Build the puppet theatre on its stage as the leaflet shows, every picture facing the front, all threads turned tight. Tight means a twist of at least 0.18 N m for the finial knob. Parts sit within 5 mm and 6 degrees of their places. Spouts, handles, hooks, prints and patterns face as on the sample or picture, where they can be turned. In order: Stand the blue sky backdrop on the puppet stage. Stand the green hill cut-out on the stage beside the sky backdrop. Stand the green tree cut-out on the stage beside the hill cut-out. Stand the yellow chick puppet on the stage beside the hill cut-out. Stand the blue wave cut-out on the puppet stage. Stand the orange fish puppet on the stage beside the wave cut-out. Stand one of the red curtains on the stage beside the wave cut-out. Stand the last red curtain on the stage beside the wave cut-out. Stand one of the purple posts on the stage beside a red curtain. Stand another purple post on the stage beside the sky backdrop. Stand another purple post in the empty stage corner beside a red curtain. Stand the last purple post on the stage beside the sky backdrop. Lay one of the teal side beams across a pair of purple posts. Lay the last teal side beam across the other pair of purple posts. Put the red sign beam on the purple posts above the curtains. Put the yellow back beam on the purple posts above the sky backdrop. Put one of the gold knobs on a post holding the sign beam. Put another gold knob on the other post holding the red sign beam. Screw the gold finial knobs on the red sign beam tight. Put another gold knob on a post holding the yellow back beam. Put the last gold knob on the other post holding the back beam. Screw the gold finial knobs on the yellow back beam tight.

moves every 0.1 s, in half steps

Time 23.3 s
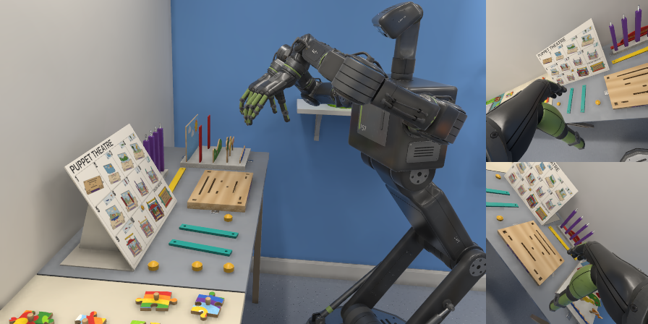C519 R515584643500600500404500473096t515488623i521606624m504606625r487607622l472604602e574576703 L518571555500600500596500527096t515512623i521394624m504394625r487393622l472396602e562532488

R503498497 L504498498
R501492499 L504492498
R503478500e500484500 L501480499e499482501
R503466500e501472499 L501466499e499466501
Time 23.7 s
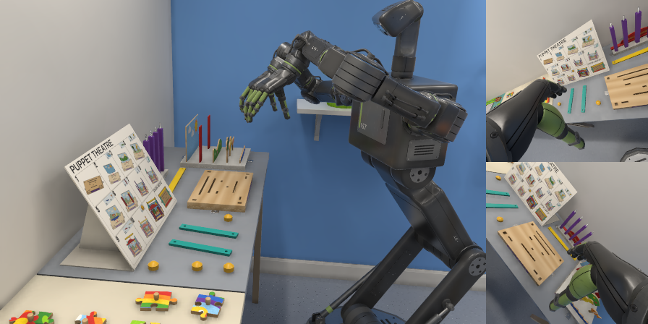C519 R515581643500600500404500473096t515488623i521606624m504606625r487607622l472604602e574574703 L517568555500600500596500527096t515512623i521394624m504394625r487393622l472396602e562531488

R503464497e501470499 L503464497e499464501
R503476497e501480499 L504478498e499476501
hold
hold
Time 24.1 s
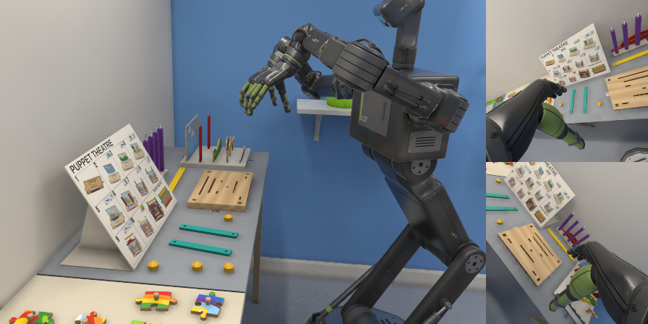C519 R515578643500600500404500473096t515488623i521606624m504606625r487607622l472604602e574569703 L518565555500600500596500527096t515512623i521394624m504394625r487393622l472396602e562525488

hold
hold
L503496497
B501500497
B505500487
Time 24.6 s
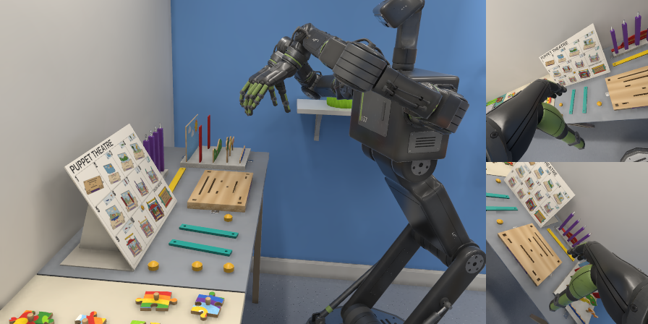C519 R515577644500600500404500474096t515488623i521606624m504606625r487607622l472604602e574569703 L518564556500600500596500527096t515512623i521394624m504394625r487393622l472396602e562525488

B512501471
B519502455
B524501444
B527501437
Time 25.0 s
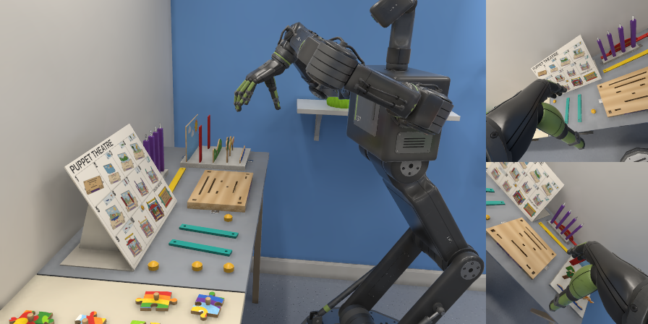C519 R517577654500600500401500486096t515488623i521606624m504606625r487607622l472604602e583569706 L509564567500600500599500515096t515512623i521394624m504394625r487393622l472396602e544525494

B528501434
B527501436
B523501444
B518501456
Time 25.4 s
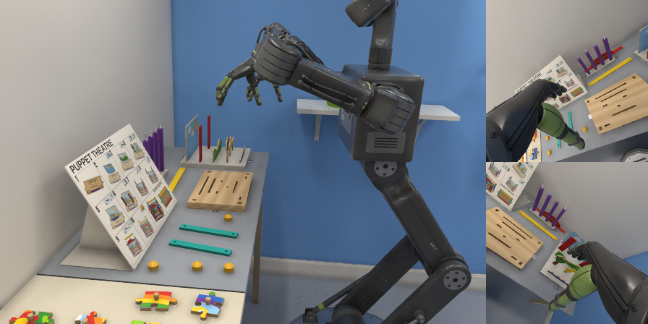C519 R522578670501600500400501505096t515488623i521606624m504606625r487607622l472604602e597570708 L496565586501600500600499496096t515512623i521394624m504394625r487393622l472396602e518525508

B512501471
B505500487
hold
hold
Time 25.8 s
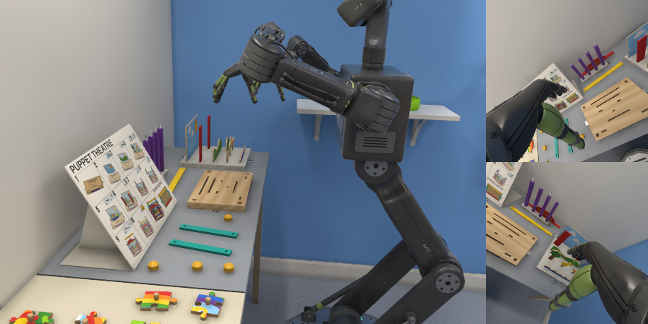C519 R524577674500600500401500511096t515488623i521606624m504606625r487607622l472604602e601570708 L494565591500600500599500490096t515512623i521394624m504394625r487393622l472396602e511525513

hold
hold
hold
hold
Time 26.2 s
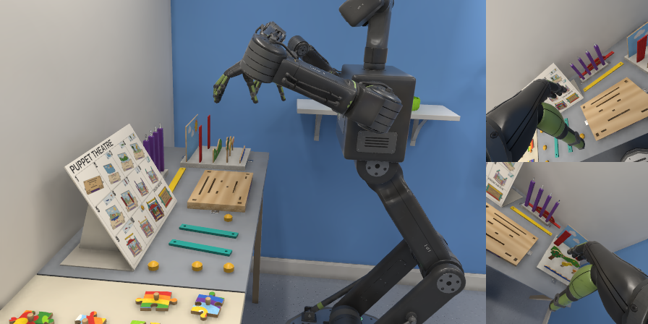C519 R524577674500600500401500511096t515488623i521606624m504606625r487607622l472604602e601569708 L494565591500600500600500490096t515512623i521394624m504394625r487393622l472396602e511525513

hold
hold
hold
hold
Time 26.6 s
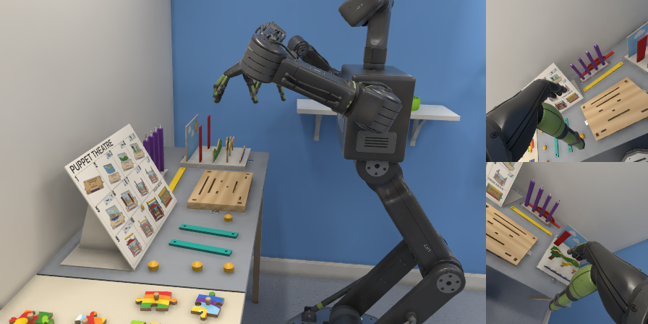C519 R524577674500600500401500511096t515488623i521606624m504606625r487607622l472604602e601569708 L495564591500600500600500490096t515512623i521394624m504394625r487393622l472396602e511525513

R500498497
R499498499
R494498500497500500500
R490498502494500500500e493510499
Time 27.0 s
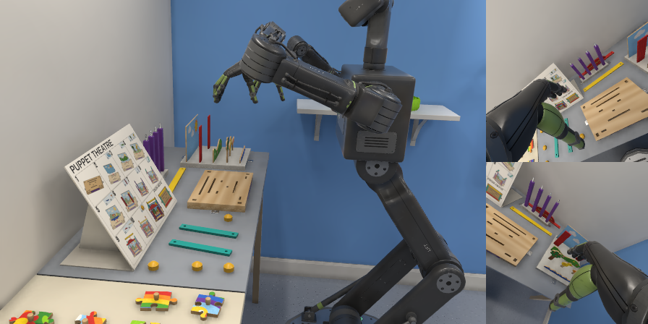C519 R523578674500600499401501511096t515488623i521606624m504606625r487607622l472604602e601569708 L494564591500600500600500490096t515512623i521394624m504394625r487393622l472396602e511525513

R486498504494500500500e486514498
R480500504493500502500e484510497
R476502503493500502500e486510498
R472502505492500501500e480512498
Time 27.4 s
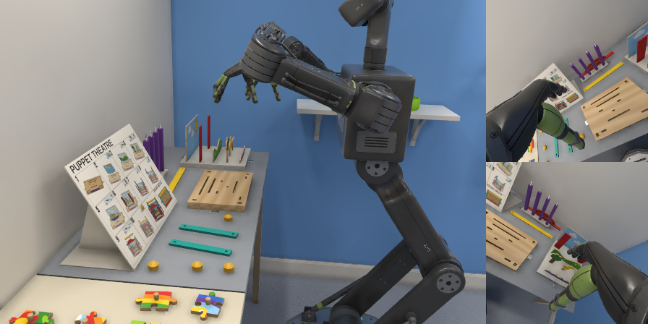C519 R519578676500600493401501511096t515488623i521606624m504606625r487607622l472604602e598571708 L494564591500600500600500490096t515512623i521394624m504394625r487393622l472396602e511525513

R469500505490500502500e480512498
R466502505490498502500e480510498
R462504504492498501500e473510497
R458504503492498501500e466508496
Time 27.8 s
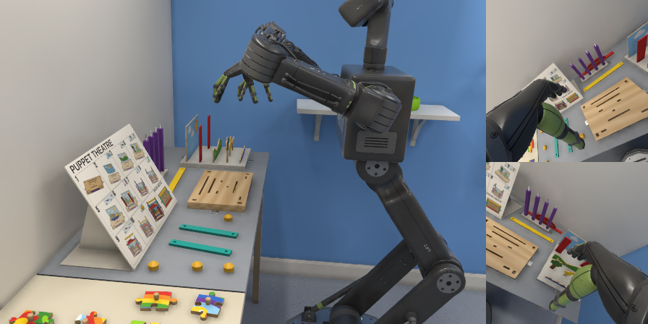C519 R511579677500599486400501510096t515488623i521606624m504606625r487607622l472604602e593573707 L495564591500600500600500490096t515512623i521394624m504394625r487393622l472396602e511525513

R454502504492498501500e466506496
R454504504494498500500e466502496
R451504502496498502500e466498496
R449502500496498502500e461496495
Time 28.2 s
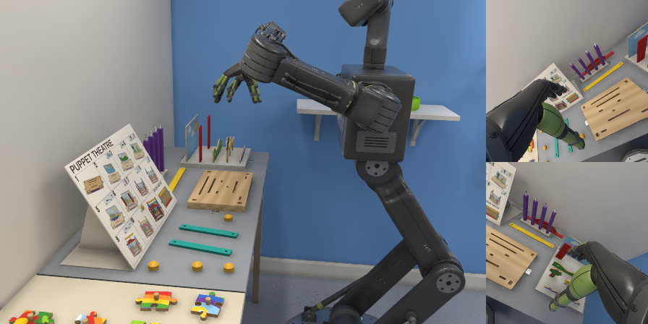C519 R500581678501598481400502507096t515488623i521606624m504606625r487607622l472604602e585573707 L494565591500600500600500490096t515512623i521394624m504394625r487393622l472396602e511525513

R449500503499498501500e461490495
R451500504501498501500e461482495
R452498506503498500500e466478496
R454496507504500501500e464476495
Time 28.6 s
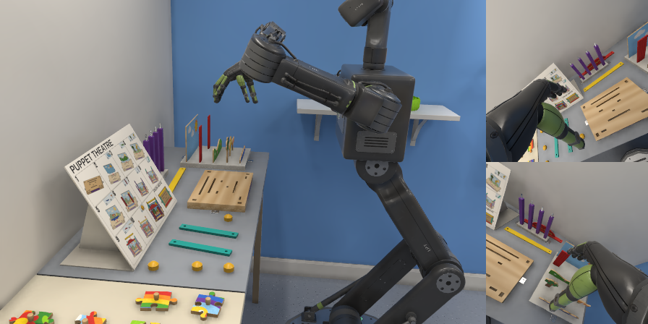C519 R488582679501598481400502505096t515488623i521606624m504606625r487607622l472604602e576570705 L494565591500600500600500490096t515512623i521394624m504394625r487393622l472396602e511525513

R457494510507500501500e467474495
R461492511507500501500e470472495
R464490514508502499500e473470495
R467488516510502501500e476472494
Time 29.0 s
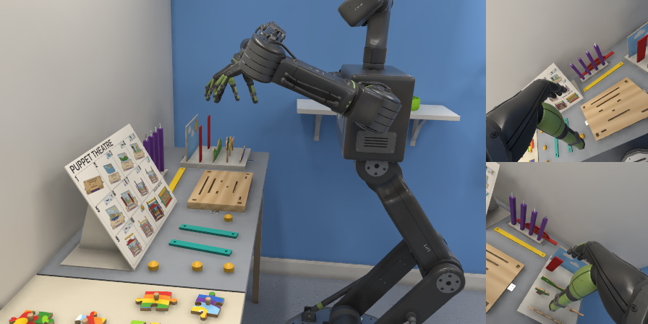C519 R479581682502599487400503506096t515488623i521606624m504606625r487607622l472604602e569564704 L494564591500600500600500490096t515512623i521394624m504394625r487393622l472396602e511525513

R470486519511502502500e480468496
R476486519511504502500e483472495
R480484520509504502500e487474497
R484484518509502502500e489476498
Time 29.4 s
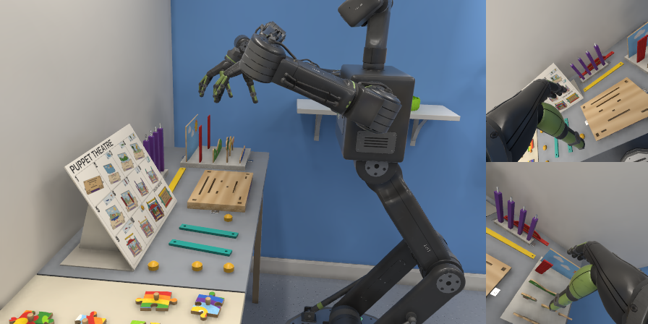C519 R472578688501600494400501508096t515488623i521606624m504606625r487607622l472604602e566557703 L494564591500600500600500490096t515512623i521394624m504394625r487393622l472396602e512525513

R487486515507502501500e489482498
R491488513507504501500e491484495 Le500498503
R494488510e497486497
R498492506504502501500
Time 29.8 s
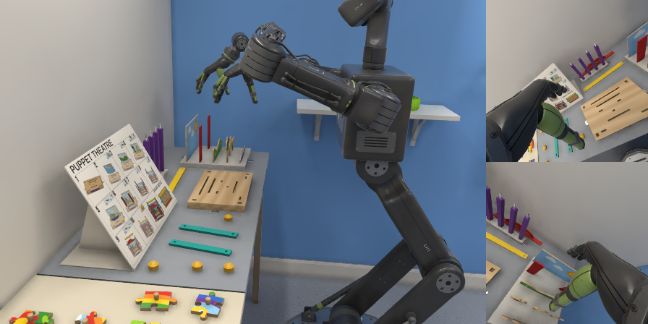C519 R469576691500600499401501510096t515488623i521606624m504606625r487607622l472604602e564553703 L494565591500600500600500490096t515512623i521394624m504394625r487393622l472396602e512525513

R501494501
R501496499
hold
hold
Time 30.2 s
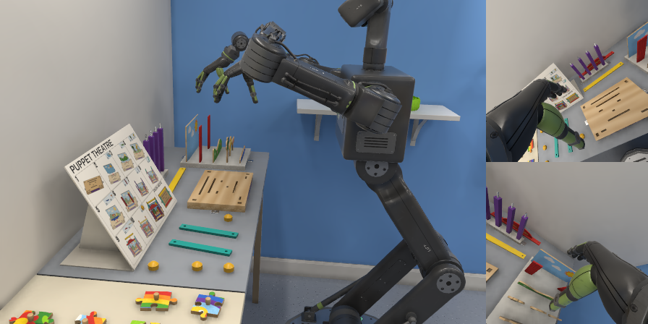C519 R469575692500600500401500511096t515488623i521606624m504606625r487607622l472604602e564553703 L494564591500600500600500490096t515512623i521394624m504394625r487393622l472396602e512525513

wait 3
R504494496
R505494494
hold
hold
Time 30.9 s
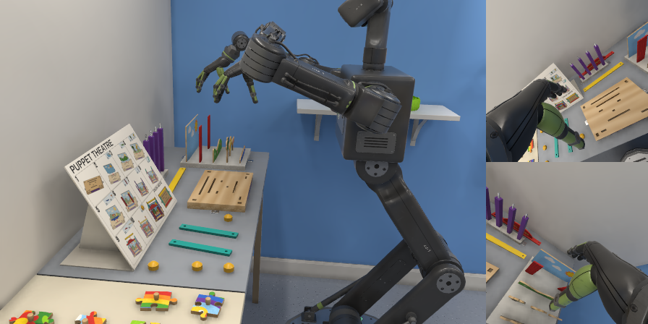C519 R469575691500600500401500511096t515488623i521606624m504606625r487607622l472604602e564553703 L494564591500600500600500490096t515512623i521394624m504394625r487393622l472396602e512525513

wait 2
Ri501500500r500489501l500498501
Ri502500500m501500500r500458494l502476507
Ri502500500m502500500r502437467l506446496
Rm502500500r503450448l507439468
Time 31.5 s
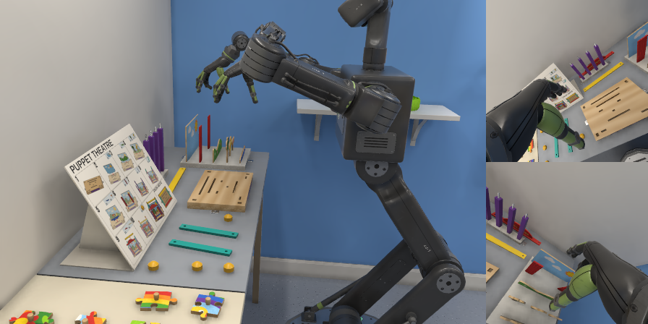C519 R469575692500600500401500511096t515488623i523605624m505606625r488550602l476562605e564553703 L494564591500600500600500490096t515512623i521394624m504394625r487393622l472396602e512525513

Rl505462455
Rl501489465
Rl500500486
Rt500501500i501499500m500499500r500500495l500501494 Lt500499500i500501500m500501500r500501500l500501500
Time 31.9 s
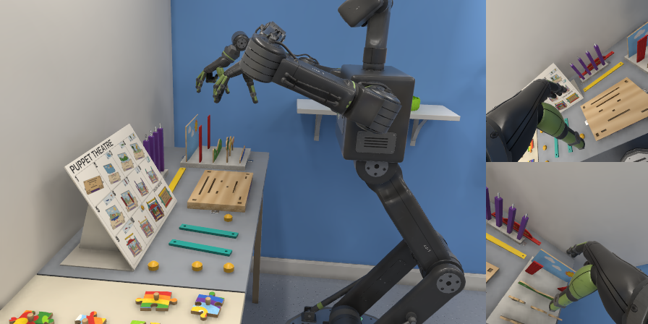C519 R469575692500600500401500511096t515488623i523605624m506606625r490540570l478538563e564553703 L494564591500600500600500490096t515512623i521394624m504394625r487393622l472396602e512525513

R500500500t500512501i500485501m500488500 L502508491501504501500t500489501i500512501m500512500r500512500l500509505
R496504502i500485501 L503520481503508505500t500488501i500514501l500508504
R492510503t500514501i500487500m500488500 L504538469506516508500t500486501i500513500m500512500r500512500
R488514505t500512500i500489500m500488500 L504554456508522512500t500487500i500512500m500512500r500512500l501511503
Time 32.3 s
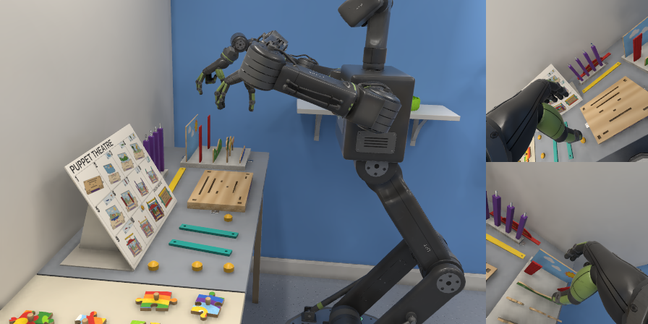C519 R468577693500600500401500511073t515502624i523589625m506593625r490540566l478539560e563553702 L495571587496600503598505481074t515498625i521410625m504407625r488407622l473407608e511529506

R485518508t500513500i500488500m500488500 L504568447509526514500t500488500i500512500m500512500r500512500l500513502
R482524511t500513500i500488500m500488500 L505574446509530514500t500488500i500511500m500512500r500512500l500512501
R478528516t500512500i500488500m500488500 L506576444510530516500t500496500i500505500m500505500r500505500
R473532519t500510500i500495500m500488500 L506576444510530516500t500497500i500503500m500505500r500505500l500501499e539568401
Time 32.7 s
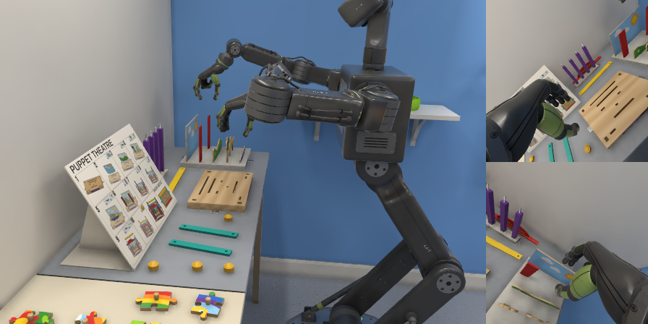C519 R463583696500600500401500511042t515518624i523573625m506577625r490540566l478539560e561555701 L495588576486598512590518460051t515486625i521422625m504420625r488419622l473421609e514544486

R470536519t500503500i500495500m500495500 L506576444511532515500t500497500r500503500e556566400
R469540520t500502500m500496500 L505574443511532515500t500496500i500503500m500502500
R469542520t500499500i500499500m500499500 L505576443510530516500t501487498i500508499m500504499
R467540522499500501500t500508498i500496499m500495498r500501498l500500499 L505576443510530516500t500496500i500502500m500502500l500501500
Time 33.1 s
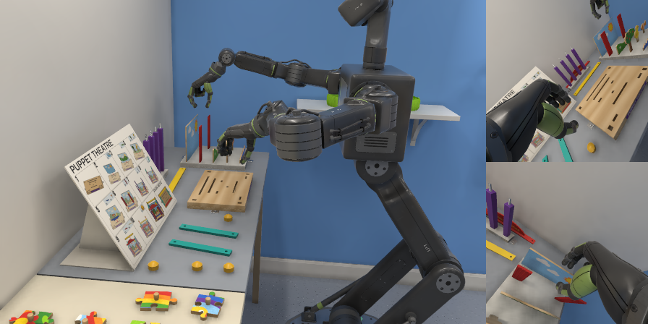C519 R455593701501600500401501510036t515521624i523571625m506571625r490540566l478539560e555558698 L496605564479595523575531442037t516478624i521427625m504424625r488422622l473420609e529558464

R467540522t500501500i500499500m500499500r500501500 L504576445511530515500t500503500i500498500m500501500
R467540522t500507499i500496499m500496499r500500499 L504576445511530515500
R470538519t500498501i500501501m500501501r500500501 L504572447511530515500m500499500
R475536516t500499500i500502500 L503566452509528514500i500499500
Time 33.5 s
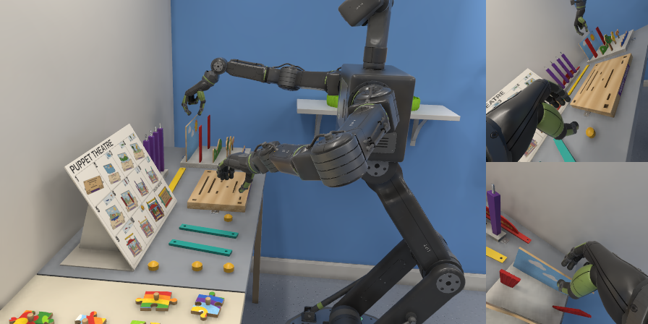C519 R448602706500600499401501510029t515525624i523569625m506569625r490540566l478539559e547561692 L497622552475590536556543430045t515483624i521424625m504424625r488422622l473421609e548565451

R482532511 L503552460508522512500
R492530506t500499500i500501500 L505536473506516508500
R497530503 L505520486
R501528501 L501506496501502501500
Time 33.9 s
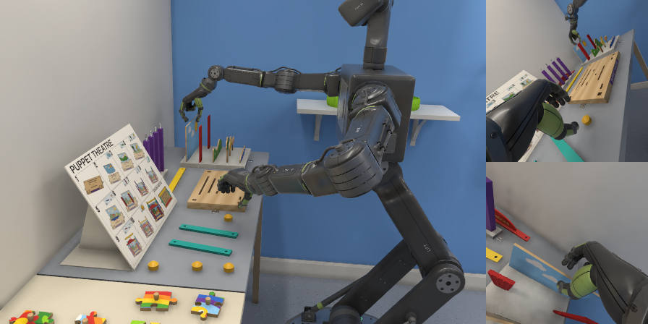C519 R446610707500600499401500510032t515523624i523570625m506570625r490540566l478539559e544564689 L497629547475587541547548426045t515483624i521424625m504423625r488422622l473421609e554569449

R501526501
R503524500
R503518497
R503512497
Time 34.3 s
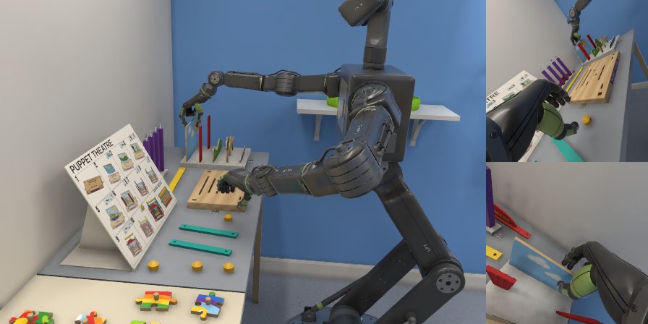C519 R446615707500600499401500510032t515523624i523570625m506570625r490540566l478539559e544566689 L497629547474587541547549426045t515483624i521424625m504423625r488422622l473421609e554570449

R501506499
R501500499
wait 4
R503496500 L504498498
R501496501 L504496498
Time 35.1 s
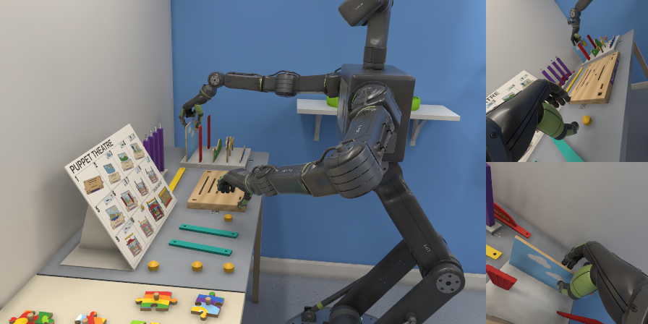C519 R446616707500600499401500510032t515523624i523570625m506570625r490540566l478539559e544567689 L497629547474587541547549426045t515483624i521424625m504423625r488422622l473421609e554570449

hold
hold
Rt500501500i500499500m500499500
Rt500504500i500495500m500495500
Rt500504500
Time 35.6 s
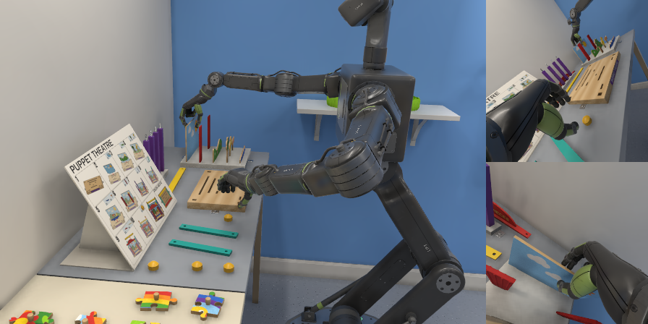C519 R446616707500600499401500510027t515525624i524567625m506567625r490540566l478539559e543567688 L497629547474587541547549426045t515483624i521424625m504423625r488422622l473421609e555569449

Rt500504500i500495500m500495500
Rt500504500i500495500m500495500
Ri500495500m500495500
Rt500503500i500495500m500495500
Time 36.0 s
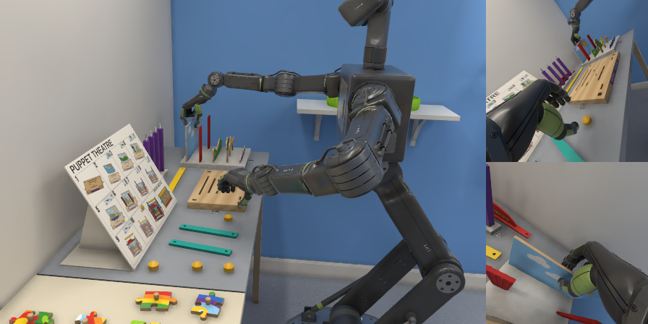C519 R446616707500600499401500510017t515529624i524561626m506561625r490540566l478539559e543567688 L497629547474587541547549426045t515483624i521424625m504423625r488422622l473421609e555569449

Rt500504500i500495500m500495500
Ri500495500m500495500
Rt500504500i500494500m500495500
Rt500504500i500494500m500495500
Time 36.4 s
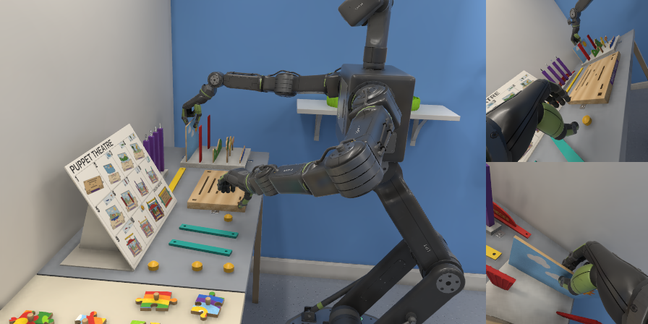C519 R446616707500600499401500510006t515534624i524555626m506555626r490540566l478539559e543567688 L497629547474587541547549426045t515483624i521424625m504423625r488422622l473421609e555569449

Rt500504501i500494500m500495500
Rt500504500
Rt500504499i499497499m500498499
Rt501510496i498495497m500496497r500500498l501501498
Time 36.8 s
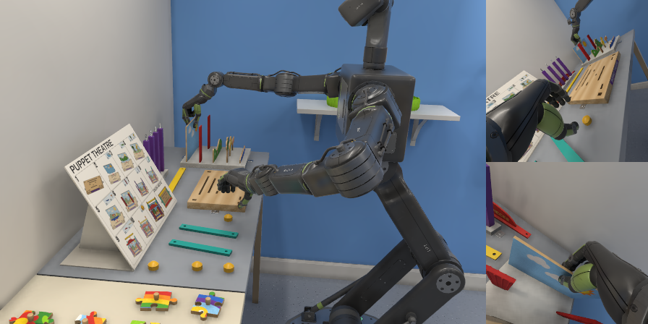C519 R446616707500600499401500510002t515535625i524552626m506552626r490540566l478539559e543567688 L497629547474587541547549426045t515483624i521424625m504423625r488422622l473421609e555569449

Rt501515494i498493497m500494496r500500497
Rt502516494i498493497l501501497
Ri498491497m499493497r500500497
R504496498r500500497l500500498
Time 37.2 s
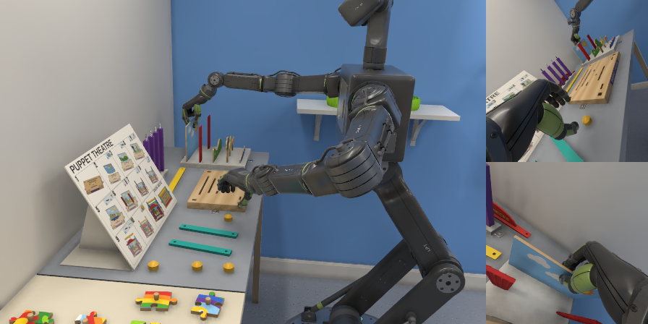C519 R446616707500600499401500510000t515537624i523552626m506552625r490540562l479540556e544567688 L497629547474587541547549426045t515483624i521424625m504423625r488422622l473421609e555569449

Rr500500497l500500498
Rr500500497l500500498
hold
R501486499r500501497l500501498
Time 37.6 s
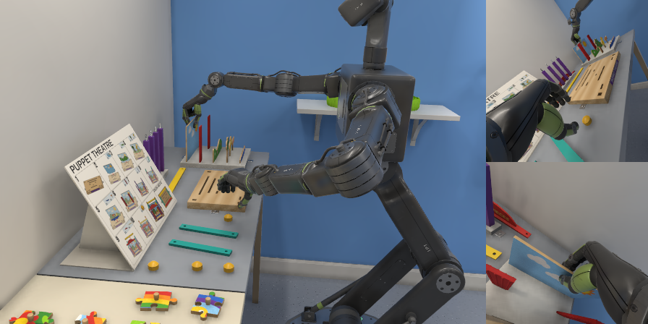C519 R446616707500600499401500510000t515536624i524551626m506552625r490540559l479540554e544567689 L497629547474587541547549426045t515483624i521424625m504423625r488422622l473421609e555569449

R503472500
R504458498
R504452496r499501498l500501498
R501458474500500503500e508480509
